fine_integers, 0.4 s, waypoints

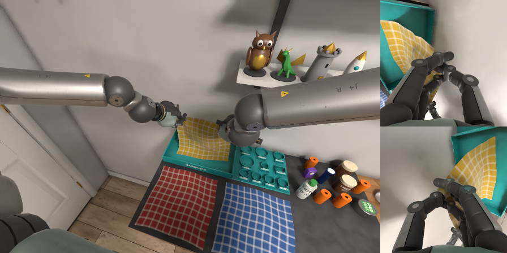R 609 31 216, 73 17 -66, -68 17 -71, 0, tips 0 0 143, 23 -8 143, 0 12 150, -23 -6 143. L 609 228 216, 73 -17 -66, 68 17 71, 0, tips 0 -2 142, 23 8 142, 0 -15 150, -23 8 143. Base. Camera 134 27 650, 69 22 -69, 31 -95 0
60885,3104,21604,-15722,17414,-5206,0,0,18,14256,2303,-768,14259,0,1219,14994,-2303,-583,14269,60928,22797,21562,15757,17406,5203,0,0,-241,14210,2303,805,14245,0,-1537,15010,-2303,781,14303,0,0,0

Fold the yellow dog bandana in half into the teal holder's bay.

63423,3049,20353,-15696,17385,-5223,24,0,1070,13636,2303,-837,14269,0,-619,14245,-2303,-527,14320,63517,22790,20237,15657,17341,5190,0,0,-1207,13660,2303,780,14253,0,408,14240,-2303,767,14244,2,1,-3
